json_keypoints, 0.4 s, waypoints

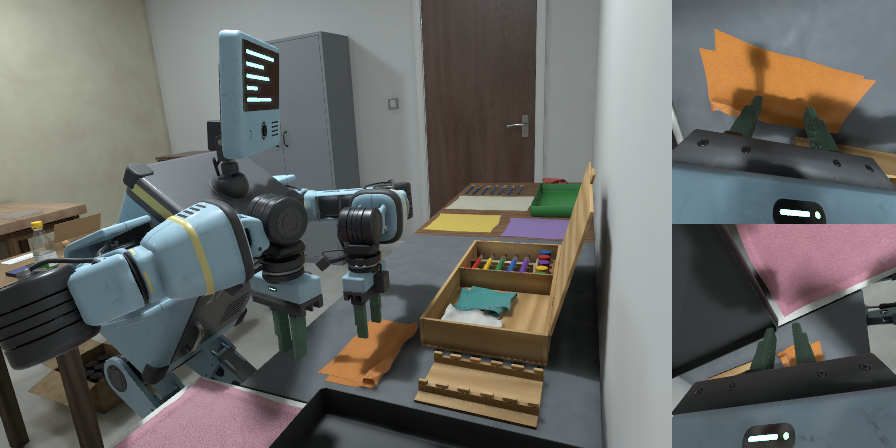R 437 -252 135, 0 0 -100, -97 25 0, 24. L 464 -15 61, 1 0 -100, 1 100 0, 58. Base. Camera 821 -790 495, -45 86 -25, 89 45 -9
{"right": {"points": [437.9, -252.1, 255.1, 458.6, -257.8, 135.0, 416.3, -246.8, 135.2]}, "left": {"points": [463.2, -15.5, 180.9, 464.9, 24.1, 61.1, 463.8, -54.1, 60.8]}, "base": [0.0, 0.0, 0.000]}

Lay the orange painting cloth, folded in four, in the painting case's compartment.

{"right": {"points": [438.1, -251.8, 255.1, 458.7, -257.5, 135.0, 416.4, -246.5, 135.2]}, "left": {"points": [463.5, -15.5, 133.7, 465.1, 24.0, 13.9, 464.2, -54.3, 13.6]}, "base": [0.0, 0.1, 0.000]}
